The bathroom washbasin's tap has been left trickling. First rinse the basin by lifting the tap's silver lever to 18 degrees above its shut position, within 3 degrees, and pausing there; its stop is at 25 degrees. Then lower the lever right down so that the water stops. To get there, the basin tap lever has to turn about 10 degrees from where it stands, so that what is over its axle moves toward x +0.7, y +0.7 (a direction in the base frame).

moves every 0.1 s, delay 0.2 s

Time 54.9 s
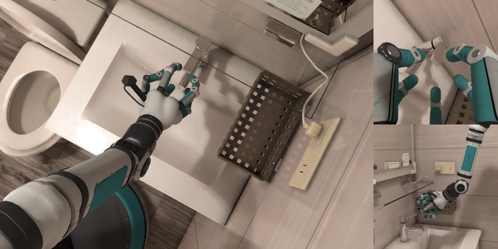C585 R496697293536555575590500456058t500463647i535489647m522530647r478530647l465489647e447569217

R509513518499499499500t500505500i495502500m497495500r503495500l505502500
R508509516m498498500r502498500
R506505511500500500500t500504499i495502498m495494498r505494498l506502498
R503502506t500501500i498501500m499499500r501499500l502501500
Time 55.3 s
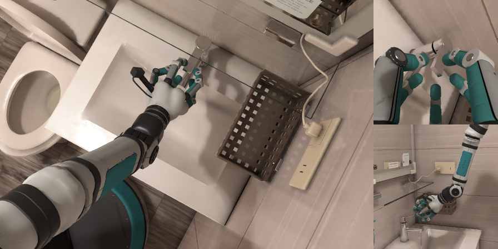C585 R500703300536555575590499457042t500472647i527491647m518524647r482524647l473491647e449577220

R501500502t500503499i496501498m497496498r503496498l504501498
Rt500507497i490503496m494492496r506492496l509503496
R500499499t500500501i501500500m500500501r500500501l499500500
Rt500499501i502499502m501501502r499501502l498499502
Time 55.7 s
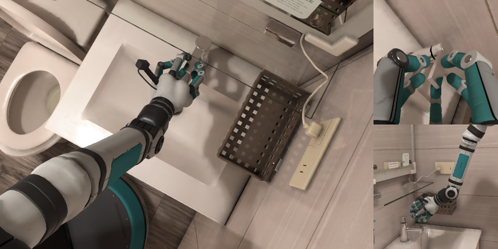C585 R502705303536556575590500457032t500475645i522493645m514519645r486519645l478493645e449578221

Rt500500502i502499503m501501503r499501503l499500503
Rt500504501i498501502m498497501r502497501
Rt500505500i496501500m497495500r503496500l504501500
Rt500505500i495502500m496495500r504495500l505502500
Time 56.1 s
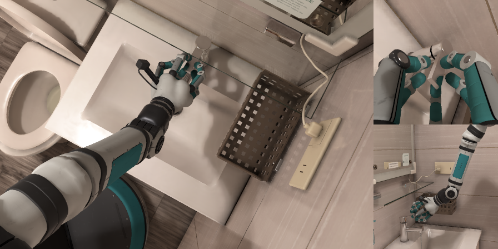C585 R502705303536556575590500457030t500477647i522493647m513519647r487519647l478493647e449579221

Rt500506500i494502500m496495500r504495500l505502500
Rt500505500i495502500m496495500r503495500l505502500
Rt500505499i494502499m496495499r504495499l506502499
Rt500506499i494502499m499498499r504495499l506501499
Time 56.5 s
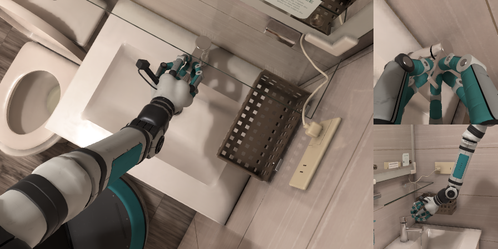C585 R502705303536556575590500457018t500483647i518494647m510514647r490514647l482495647e449579221

Rt500505500i495502500r501499499l505501500
Rt500504500i495501500l504501500
Rt500501499i497501498m497496497r503496497l503501498
Rt500505496i490503493m492490493r508489493l509503494
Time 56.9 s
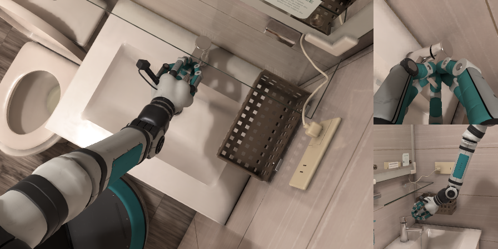C585 R502705303536556575590500457012t500488647i513496647m509512647r492512648l487496647e449578221

Rt500508494i487504491m490486491r511485490l512504491
Ri486504492l513504492
Rt500509495i485505491m490487491r511486490l514505491
Rt500510494i484506490m489486490r512485489l515506490
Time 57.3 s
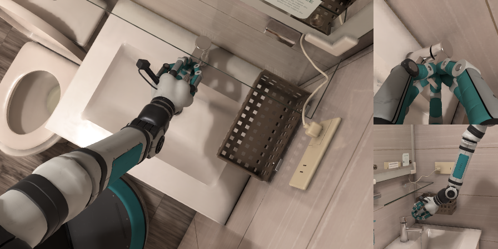C585 R502705303536555575590500457009t500489645i512496646m508511646r492510647l489496646e449579221

Rt500511494i483506489m489485489r512484488l516506489
hold
hold
hold
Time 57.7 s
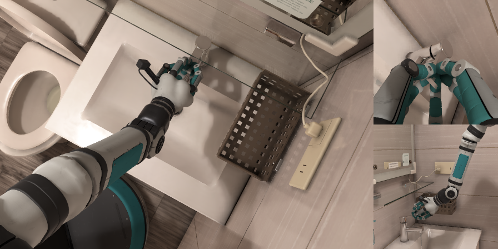C585 R502705303536555575590500457008t500489645i511496646m508511646r492510647l489496646e449579221

hold
hold
hold
hold
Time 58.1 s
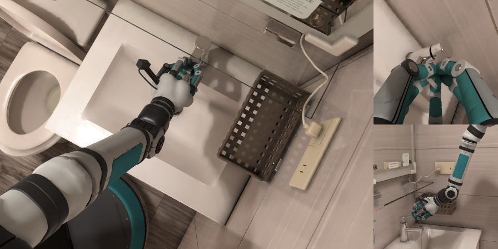C585 R502705303536555575590500457008t500489646i511496646m508511646r492510647l489496646e449579221

R499496499
R499494500
R500491502
R501489503
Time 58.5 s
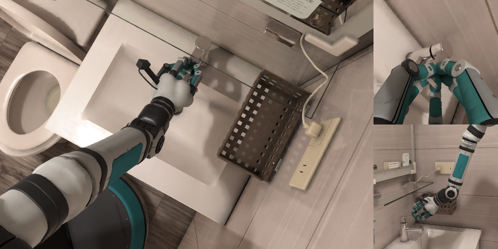C585 R502704303536556575590500457008t500489646i511496646m508510646r492510647l489496646e449578221

R501490503
R500492502r513485488l515507489
hold
hold
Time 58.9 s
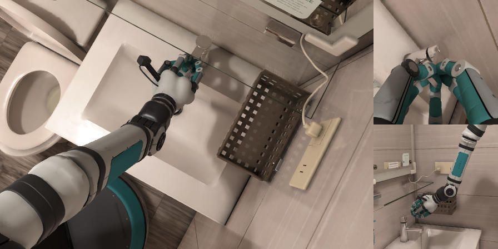C585 R503702305536556575590500457008t500490646i511496646m508511646r492510647l489496645e448577221

hold
hold
hold
hold
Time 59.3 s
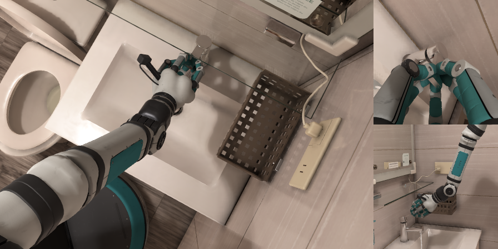C585 R503702305536556575590500457008t500490645i511496646m508511647r492510647l489497645e448577221

hold
hold
Ri483507489m488485489l514507491
hold
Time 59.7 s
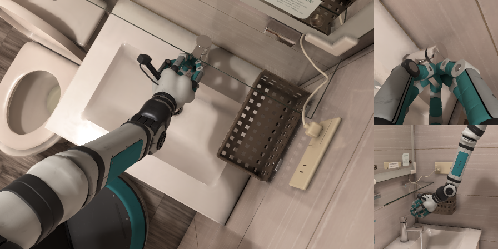C585 R503702305536556574590500457008t500490645i511496646m508511647r492510647l489497645e448576221

hold
hold
hold
hold
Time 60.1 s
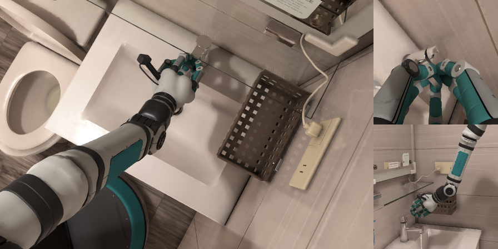C585 R503702305536556575590500457008t500490645i511497646m507511647r492510647l489497645e448576221

hold
hold
hold
hold
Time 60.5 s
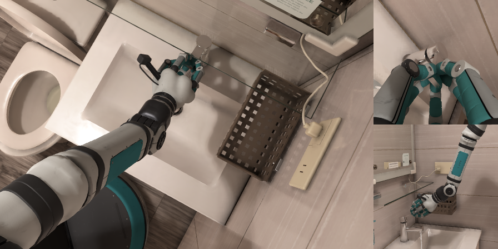C585 R503702305536556575590500457008t500490645i511497646m507511647r492510647l489497645e448576221

Ri483507488r514485489
hold
hold
hold
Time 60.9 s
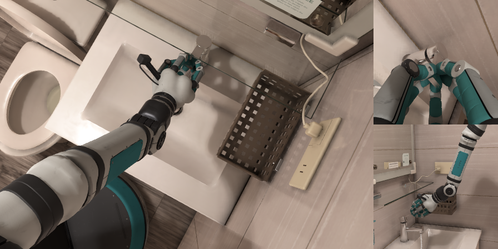C585 R503702305536556575590500457008t500490645i511497646m507511647r492510647l489497645e448576221

hold
hold
hold
hold
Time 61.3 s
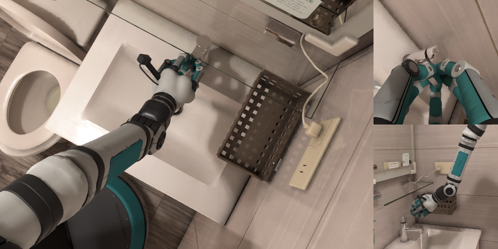C585 R503701305536556575590500457008t500490645i511497646m507511647r492510647l489497645e448576221

hold
Rr514485488
hold
hold
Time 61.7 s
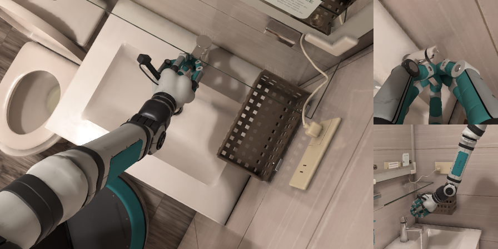C585 R503701305536556574590500456008t500490645i511497646m507511647r492510647l489497645e448576221

hold
hold
hold
hold
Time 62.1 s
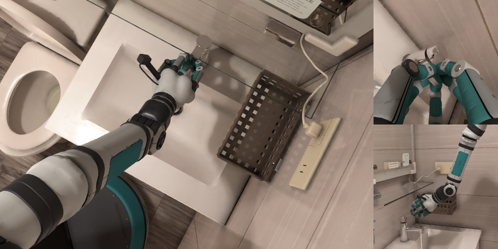C585 R503701305536556574590500456008t500490645i511497646m507511647r492510647l489497645e448576221

hold
hold
hold
Rm489484488r515485487l513507491
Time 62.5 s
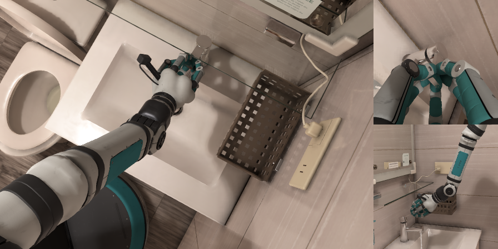C585 R503701305536556575590500457008t500490645i511497646m507511647r492510647l489497645e448576221

R499498499
R498500498
R498502496
R497506494
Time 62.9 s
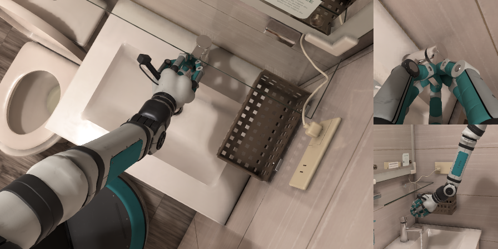C585 R503702305536556575590500457008t500490645i511497646m508511647r493510647l489497645e448577221

R496509493
R496511493
R496511494
R497510495
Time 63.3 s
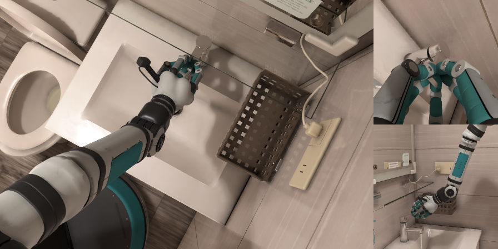C585 R502704303536555575590500457008t500490646i511497646m508511647r493510647l489497645e449579221

R497508496
R498506497
R498505498t500505497i491504495m494492495r508492494l507504496
R498505498t500501500i500500501m500500501r500499500l501500500
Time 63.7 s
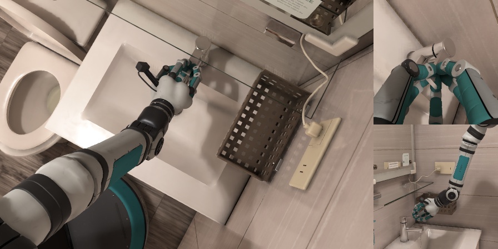C585 R501707302537555575590499457008t500490646i511497646m508511647r493510647l488497646e449581222

R498505498t500499500i501500500m500501500r500501500l500500499
R499505498l500500499
Rt500499499i500500499m500500499r500500499l499500499
R499504498t500499500i500500499m500500499r499501499
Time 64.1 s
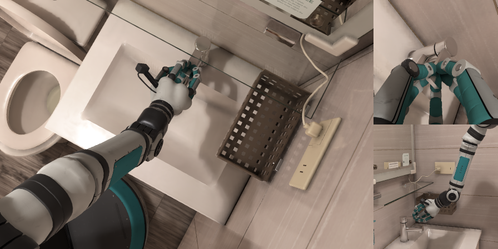C585 R501708302537555575590499457012t500488646i514496647m510513648r492512648l488496646e449581222

Rt500497500i501499499m500501499r498502500l498499500
Rm500501499r498502500
hold
Rm499500499
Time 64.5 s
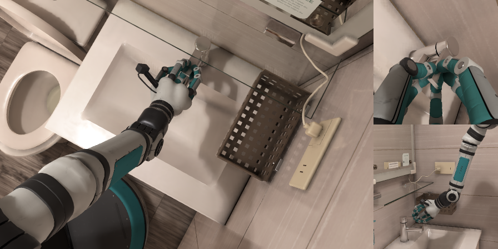C585 R501709302536555575590499457016t500486646i517495646m511515647r491513647l486496646e450582222

R499501498i498501499m499499499
Ri497501499
Rm498498499
hold
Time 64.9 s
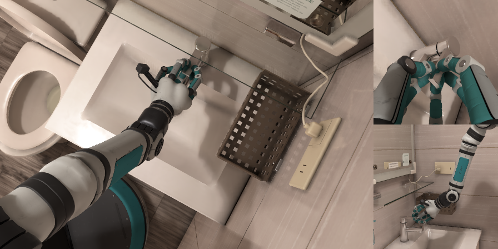C585 R501709302536555575590500457018t500485646i517494646m511515647r490514647l485496646e450582222

Ri496501499
Ri496502499
R498500497t500498500i498501499m499500499r498502500l498499500
R496498492t500493501i502500499m502503499r496505500l494498501
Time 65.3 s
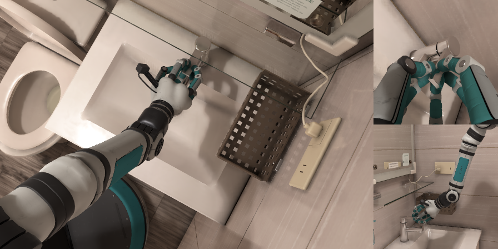C585 R501709302536555575590500457017t500485646i517494647m511515647r490514647l485496646e450582222

R493495486t500490501i507498499m504506499r494507500l490497501
R488487476t500488501i511496499m507510499r493509500l488496501
R484480469t500488500i514495500m508510500r493510500l488496500
R483476467t500488500i513495501m508510501r493510500l488496500
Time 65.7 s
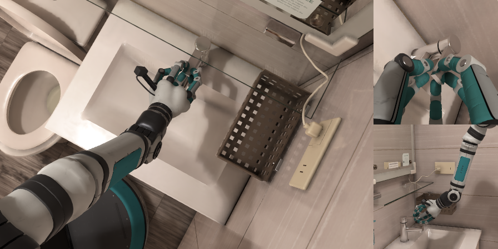C585 R498707296536556575590500457033t500476647i522493646m514520646r485520647l477493647e449577220

R484476467t500488500i512496501m507509501r493510500l488496500
R485475468t500488500i511496501m507509501r493510500l488496500
R485474469t500490500i509497500m506508500r494508500l490497500
R486476472t500494500
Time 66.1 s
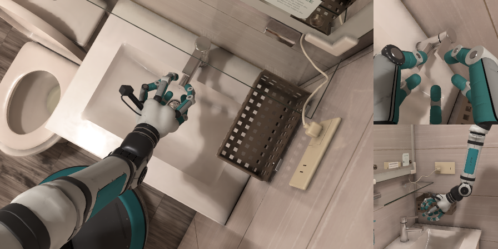C585 R492698284536556575590500457058t500463647i535488647m522530646r478530647l466489647e447564213

R489480476m502503500
R492485484
R495491490
R498496495
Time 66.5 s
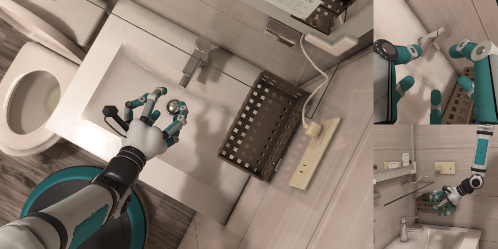C585 R487688273536556575590500457073t500455647i542486646m527536646r474536647l458487647e445555207

hold
hold
hold
hold
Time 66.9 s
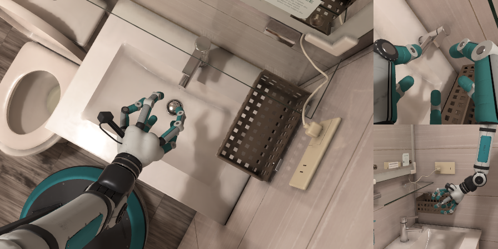C585 R487687272536556575590500457074t500455647i542486646m527536647r474536647l457487647e445554206

hold
hold
hold
hold
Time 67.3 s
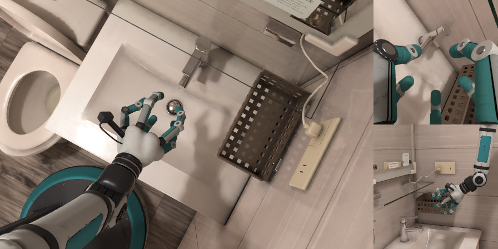C585 R487687272536556575590500457074t500455647i542486646m527536647r474536647l457487647e445554206

hold
hold
hold
hold
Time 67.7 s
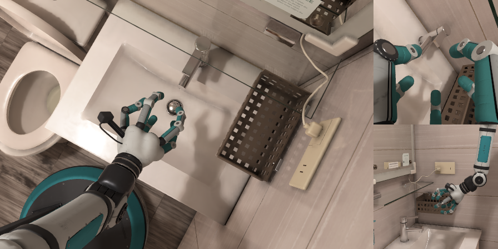C585 R487687272536556575590500457074t500455647i542486646m527536647r474536647l457487647e445554206

hold
hold
hold
hold
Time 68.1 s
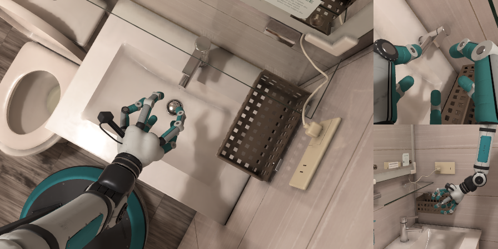C585 R487687272536556575590500457074t500455647i542486646m527536647r474536647l457487647e445554206

hold
hold
hold
hold
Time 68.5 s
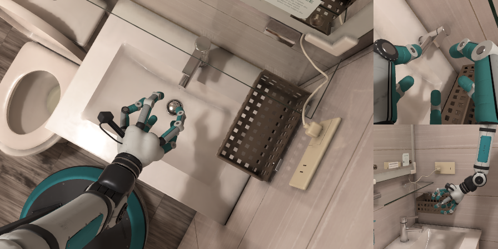C585 R487687272536556575590500457074t500455647i542486646m527536647r474536647l457487647e445554206

hold
hold
hold
hold
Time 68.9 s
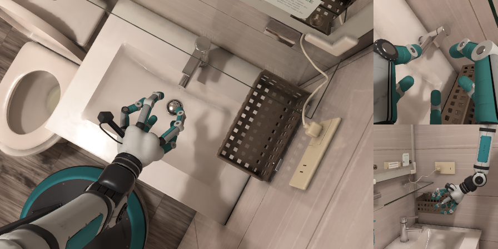C585 R487687272536556575590500457074t500455647i542486646m527536647r474536647l457487647e445554206

hold
hold
hold
hold
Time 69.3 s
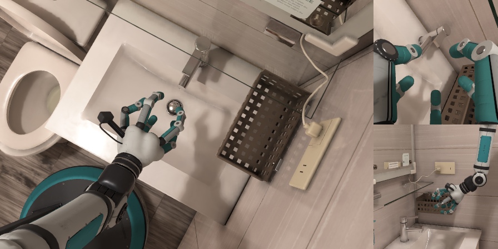C585 R487687272536556575590500457074t500455647i542486646m527536647r474536647l457487647e445554206

hold
hold
hold
hold
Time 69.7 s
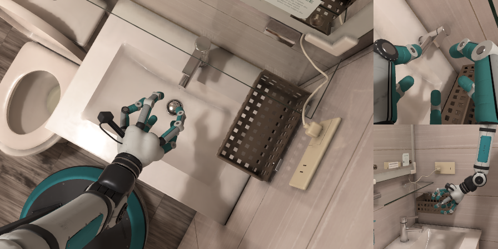C585 R487687272536556575590500457074t500455647i542486646m527536647r474536647l457487647e445554206

hold
hold
hold
hold
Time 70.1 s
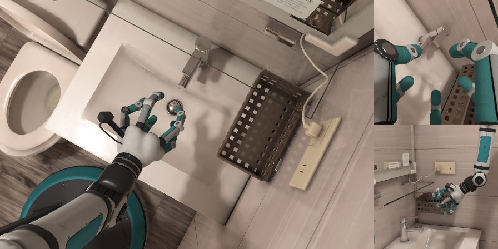C585 R487687272536556575590500457074t500455647i542486646m527536647r474536647l457487647e445554206

hold
hold
hold
